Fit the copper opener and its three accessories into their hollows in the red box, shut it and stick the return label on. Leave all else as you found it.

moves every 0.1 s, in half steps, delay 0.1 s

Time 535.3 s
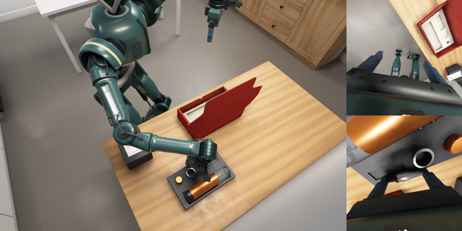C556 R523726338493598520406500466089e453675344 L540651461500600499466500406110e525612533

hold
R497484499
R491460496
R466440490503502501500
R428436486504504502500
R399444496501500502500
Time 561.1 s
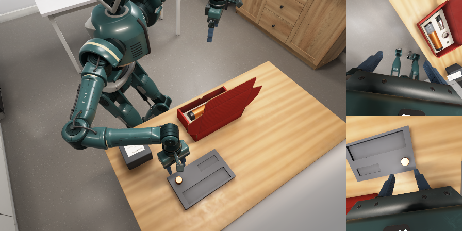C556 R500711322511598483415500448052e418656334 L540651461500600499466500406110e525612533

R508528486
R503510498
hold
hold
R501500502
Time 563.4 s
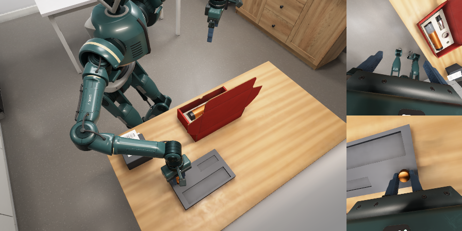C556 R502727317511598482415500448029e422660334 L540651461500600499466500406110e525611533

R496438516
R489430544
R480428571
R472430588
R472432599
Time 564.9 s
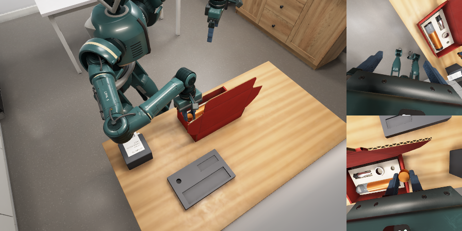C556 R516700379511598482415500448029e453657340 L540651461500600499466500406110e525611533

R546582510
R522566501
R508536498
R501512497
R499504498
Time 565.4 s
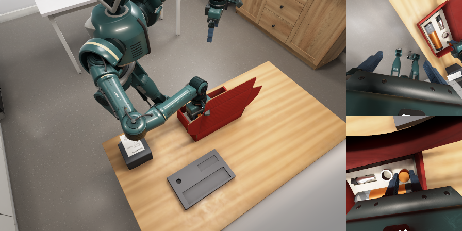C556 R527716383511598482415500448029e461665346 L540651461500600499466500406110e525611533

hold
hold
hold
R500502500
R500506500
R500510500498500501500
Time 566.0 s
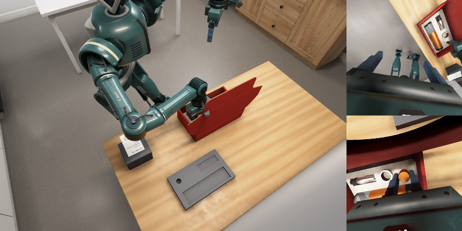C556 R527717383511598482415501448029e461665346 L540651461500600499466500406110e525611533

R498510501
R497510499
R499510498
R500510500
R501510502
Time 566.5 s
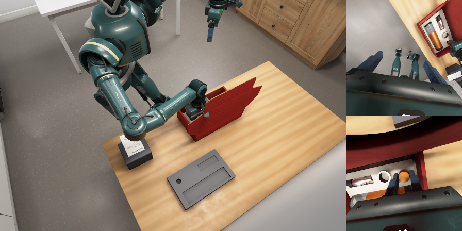C556 R527720382511598482415500448029e461666346 L540651461500600499466500406110e525611533

R500510500
R500510500
R500510500
R500510500
R500510500
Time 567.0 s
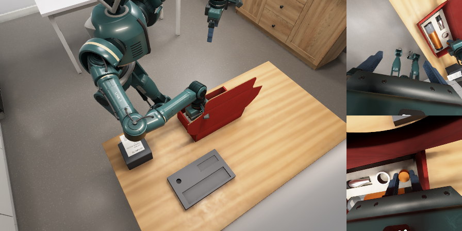C556 R527723383511598482415500448029e461667346 L540651461500600499466500406110e525611533

R500510500
R500508500
hold
R500500500
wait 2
R500500500500500500510
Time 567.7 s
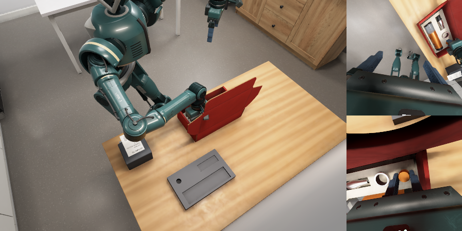C556 R527724383511598482415500448029e461668346 L540651461500600499466500406110e525611533

hold
hold
hold
R498486504
R496458512503500501500
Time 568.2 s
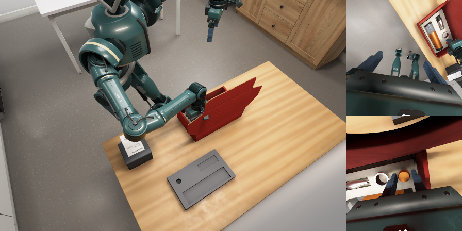C556 R527724383511598482415500448039e461668346 L540651461500600499466500406110e525611533

R488438531517500497500
R475436560541502494500
R468446574559504490500
R469458573567506487500
R477460561569510483500
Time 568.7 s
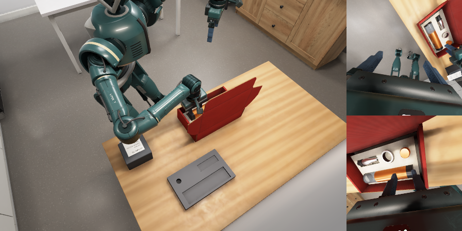C556 R520709398518597519414525455039e451667341 L540651461500600499466500406110e525611533

R486456551568516482500
R497446533567522480500
R506438517565528476500
R508438502556530477500
R511446491544528480500
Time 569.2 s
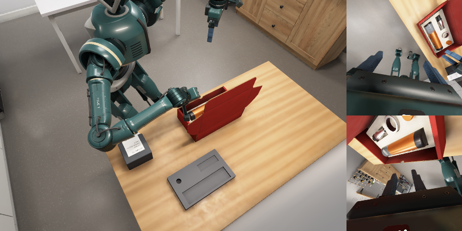C556 R519694405543565562418557498039e429669336 L540651461500600499466500406110e525611533

R509462488528520488500
R505484492513508494500
R502496499503502498500
hold
R500502500
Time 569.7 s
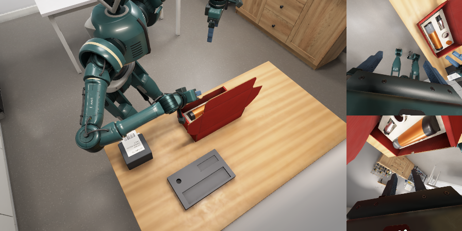C556 R520689404553554566422561513039e424668335 L540651461500600499466500406110e525611533

B500501499
B500504494
B501509487
B501513480
B501518474
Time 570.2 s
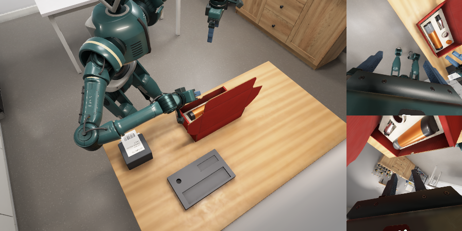C556 R520689404555554564422561515039e420668339 L541651460500600499463500407110e528611533

B501522468
B502525463
B503528458
B503531453
B503534449
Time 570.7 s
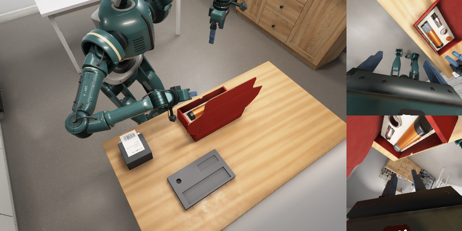C556 R516689404562554556425561525039e411668350 L545651457500600499452500412110e539611532

B503536447
B504537445
B504538443
B504538443
B504538444
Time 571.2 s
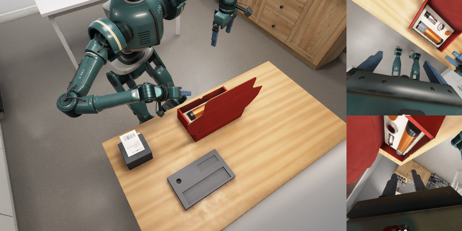C556 R510689405573554542431561540039e396668373 L549651451500600499435500424110e558611525

B504537445
B503535447
B503533450
B503531454
B502528459
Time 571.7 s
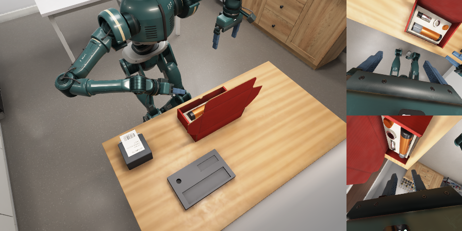C556 R504689407580554527441561553039e387668399 L552651445500600499421500438110e576611515

B502524464
B502521469
B501517475
B500513481
B500508488
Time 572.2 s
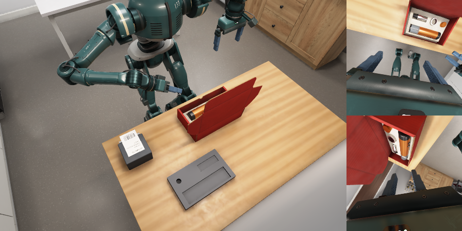C556 R502689409582554517447561560039e383668418 L554651441500600499414500449110e587611507

hold
hold
hold
hold
hold
R517466501510504482495 L505504497501496502460
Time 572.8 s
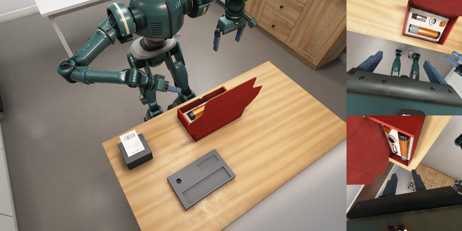C556 R501689409582554517448561560039e383668419 L553651441500600499414500449110e588611506

R535430500520508464500 L512508493501492502460
R542404488530514453500 L519514489500484504460
R540392473536520448500 L526516484501478506460
R528392454539526448500 L529518482501474506460
R519398439541532452500 L532518480501474506460
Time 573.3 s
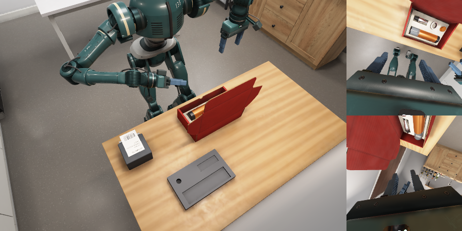C556 R509671407596523516474559576034e385671419 L557654438497600500420497440081e589613506

R507410423544536457500 L534518479500474507462
R498424412546538460500 L534520479500472507500
R490442403549540465500 L533518477501472506500
R483460400551540471500 L533518477502472508500
R475478398551540476500 L533518477501472509500
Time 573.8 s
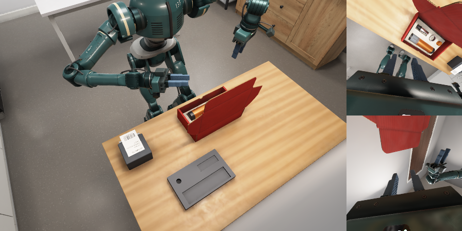C556 R511648384596484479524518595034e386667416 L567659432490599500440493421034e591618504

R470496397554540481500 L534518479500472507500
R466518402559540485500 L533518477501472506500
R464532410561538488500 L533518477501472506500e499506494
R465548420560536491500 L531520478501472506500
R466556434561532493500 L532516480500472507500
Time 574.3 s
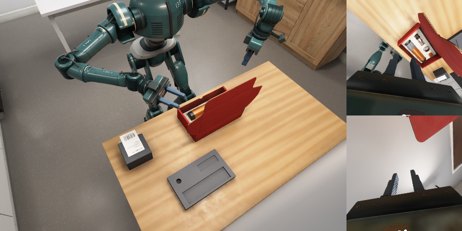C556 R503649360581490443552470580034e387656414 L575664427483599498461491408034e591621502

R468564447564530494500 L532518480500472507500
R470568462565528495500 L533518477501472506500
R474570473566526497500 L532518476501474506500
R480570482567524499500 L533518477501472509500
R486564492569522498500 L535518476501472509500
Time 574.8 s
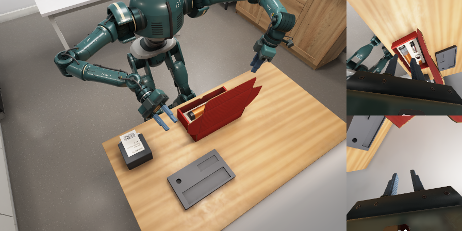C556 R494668346562531427567431528034e390650412 L585669420477597493489490401034e591626498

R491558501569520498500 L534518475501472506500
R499552505569520498500 L531520474501472506500
R505546511570518499500 L530520477501472506500
R513536518570516499500 L530524480501472506500
R519532524570516499500 L527528483500472507500
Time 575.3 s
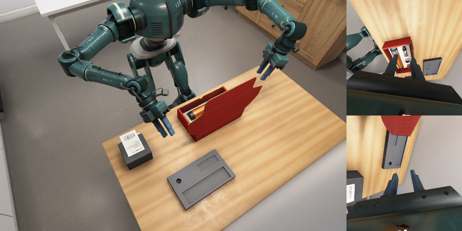C556 R493681346551567446567430475034e397647408 L592673414473595488513492401034e589630493

R526526524568516500500 L522530489500472507500
R531522523568514500500 L517532494501472506500
R535516523570514499500 L511534495501474506500
R536514525570514499500 L501536495500474507500
R539514525568514503500 L493530493500476507500
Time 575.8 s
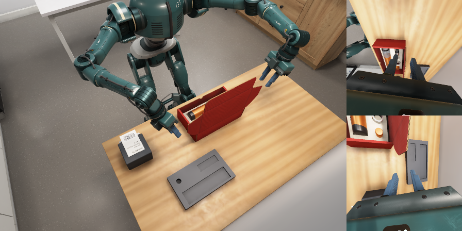C556 R500687352546588491560462430034e415647402 L598681411470594482538494408034e590635492

R538514524561514505500 L487524489501482506500
R538514524541510505500 L481518488
R534516521520506506500 L478516487500498500500
R530516519e529500501 L478514487
R528518516501502502500e513502502 L481514488
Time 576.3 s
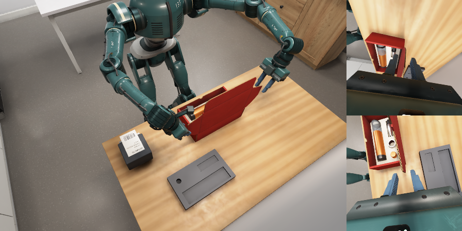C556 R511691359543586527553500415034e439650401 L593688408469593478550497414034e591638492

R517514508e504504500 L489510493
R508508505e503502501 L493506497
hold
R500500500
hold
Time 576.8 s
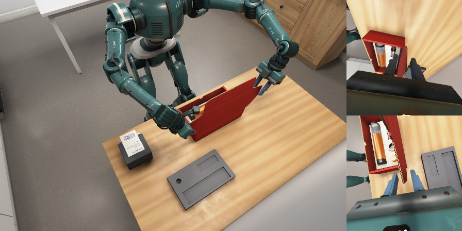C556 R514693361543586527552501415034e440650401 L591690407469593478550496413034e590639492

hold
R500500500500500500466 L500500500500500500466
hold
hold
hold
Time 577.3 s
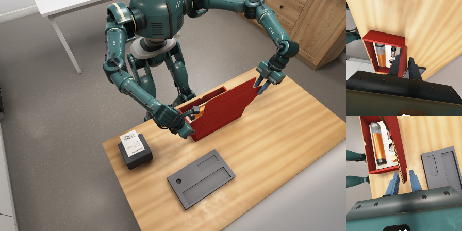C556 R514693361543586527552500415023e440650401 L591690407469593478550496413019e590639492

hold
hold
R498500501501502502500 L500500500500498500500
R498500504503514501500 L498500501501486502500e504486510
R495500508502526499500 L496500505501474502500
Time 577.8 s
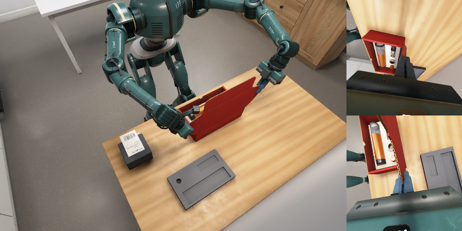C556 R515693360544586525551500414003e437650401 L591690407469593479552498415002e590638492

R494498513501538495500 L491500508501462502500
R494498518502548492500 L488500512502452503500
R496498521503552489500 L484500512502448503500
R497498523503552489500 L482500513501448502500
R500498523502552487500e436490511 L481500511501448502500
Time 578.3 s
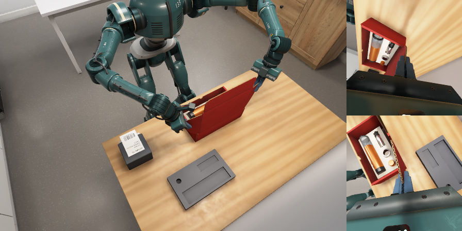C556 R513694365553585506513499401003e418650402 L588690410478592469581499441002e595631502

R503496524502552487500e452482510 L480500510503446501500
R506496525500552488500 L479500508504446502500
R508496525500552488500 L479500508504446502500
R511496526497552488500 L479498504504448502500e481456493
R513498525497550488500 L478500502503448501500e483464487
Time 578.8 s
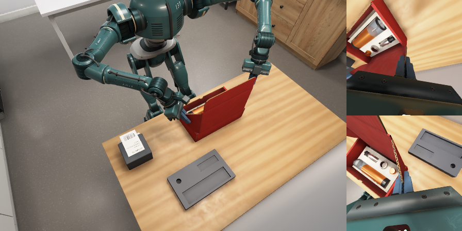C556 R513694371555581478465499406003e411644404 L583690412495592461599500485002e593622506

R515498524495550489500e514498496 L477500500503446501500e482478483
R518500522495550489500e528506492 L477500500504446502500e482490478
R521500520494550490500 L476500496504448502500e482494474
R520500521491548489500 L476500496500450500500e478488471
R516506523484546486500 L472504501491454496500e483490480
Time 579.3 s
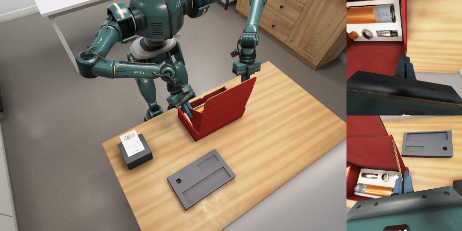C556 R517694377543575450425499433003e420643402 L577690411513592463594500534002e588618500

R511510526477540481500 L470510509481458493500e489494490
R503520528467528476500 L471520518470472486500e503504501
R496528528457514472500 L473528526462486481500e520526509
R491534527454504472500 L476534529458496477500e527546507
R487536524456498473500 L479534527459502476500
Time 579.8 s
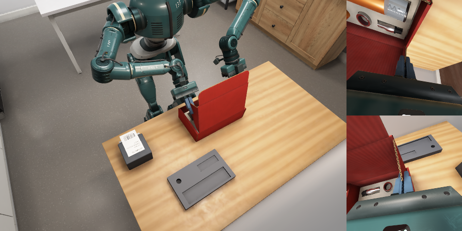C556 R518698383538553425410502456003e428650401 L571694415534580450581502558003e589619500

R486536520459494478500 L483532522465508474500
R487534517466492486500 L487528517472510477500
R493522511477494493500 L490518511484508486500
R498512508
L495500499502504499500
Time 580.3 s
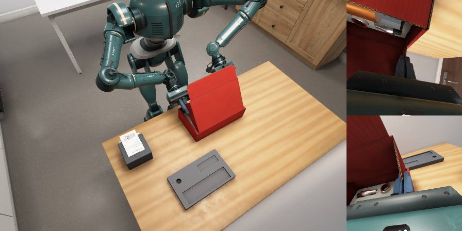C556 R515705387548519414413503452002e428664402 L568702421545552428584503555002e593631498

R500506504498498501500
hold
hold
L495498499502502499540
L495498499502502499540
L496498498503502501540
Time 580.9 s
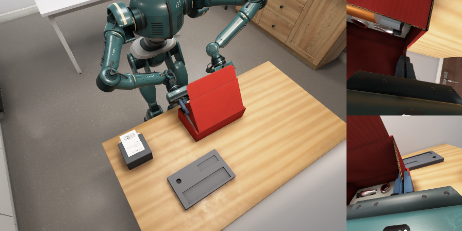C556 R515705387548518414413503451002e428664402 L568702421545552427584503554005e593632498

L501500497503502501540
L503500501500500500540
L503500501500500500532
hold
hold
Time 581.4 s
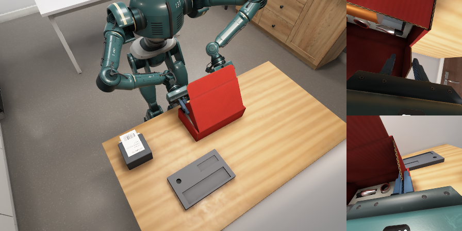C556 R515705387549518414413502451002e428664402 L568702420544553427585503553054e593631498

hold
hold
L498502504502500499500
L483504527509502504500e498486504
L471506548521504508500e502478515
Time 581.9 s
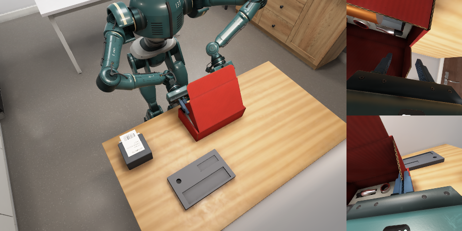C556 R515705388549518414413502451002e428664402 L567702421544554428585502553064e593631498

L470494551524514502500e515484533
L477478540526526493500e516482542
L492448521527534486500e517468558
L504420507527540483500e511450571
L511406503527542483500e498434574
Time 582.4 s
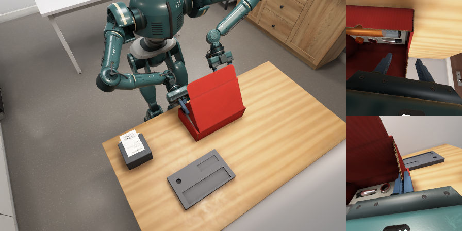C556 R515705388549518415413502451002e428664402 L562693431532569435594485530064e596622511

L513400502526542482500e487432567
L505408497526540482500e483442548
L496416490526540482500e478452525
L482430478529542482500
L469442468529542482500
